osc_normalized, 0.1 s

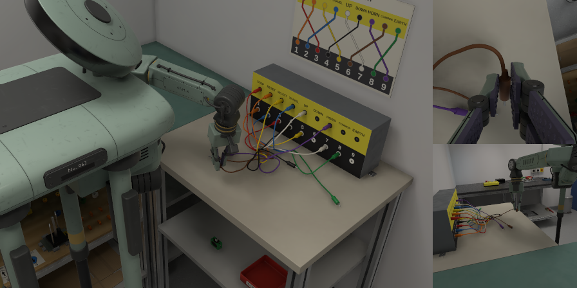R 544 20 82, 7 18 -98, -92 39 1, 12. Base. Camera -312 -833 997, 57 58 -58, 73 -68 3

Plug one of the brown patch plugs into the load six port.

[0.098, -0.123, 0.042, 0.003, 0.002, -0.134, 1.00, 0.000, 0.000, 0.000]
